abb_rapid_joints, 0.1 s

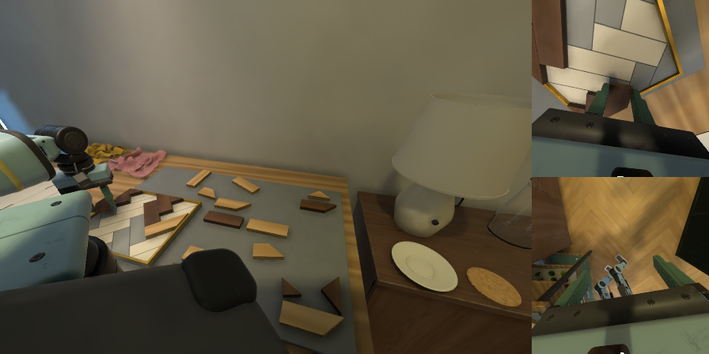R joints 148 96 -93 139 -73 109 -99, 286 -401 148, 1 -1 -100, -57 -82 0, 110. L joints 118 141 -87 96 91 -92 -140, 23 723 66, 0 0 -100, -100 8 0, 38. Torso joints 382. Base. Head 55 32. Camera 175 73 446, 49 69 -53, 82 -57 0
T_ROB_R: MoveAbsJ [147.6,96.3,-93.0,139.1,-72.9,108.8,-99.5], vmax, fine, tool0;
T_ROB_R: g_MoveTo 110.0;
T_ROB_L: MoveAbsJ [117.5,141.3,-86.5,96.1,91.2,-92.2,-139.7], vmax, fine, tool0;
T_ROB_L: g_MoveTo 38.1;
Set_torso [381.9];
Set_base [0.0,0.0,0.0];
Set_head [55.1,32.1];

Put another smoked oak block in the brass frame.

T_ROB_L: MoveAbsJ [117.9,141.2,-88.0,95.9,90.9,-91.5,-140.3], vmax, fine, tool0;
T_ROB_L: g_MoveTo 0.0;
Set_head [55.0,32.0];
